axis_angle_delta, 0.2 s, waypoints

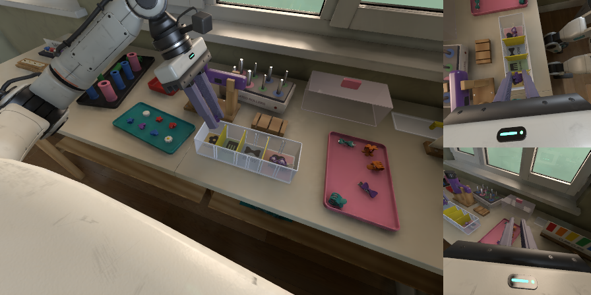R 465 -273 229, 78 45 -42, 50 -87 0, 18. L 442 195 104, 3 -43 -90, -100 -7 0, 28. Base. Head 25 52. Camera 138 32 425, 56 27 -78, 43 -90 0

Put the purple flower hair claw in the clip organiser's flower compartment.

right position: 0.0 0.0 0.0
left position: 0.0 0.5 0.0; rotation: 0.85 -0.06 0.52 0.9; gripper: 2.0
base: 0.0 0.0 0.0
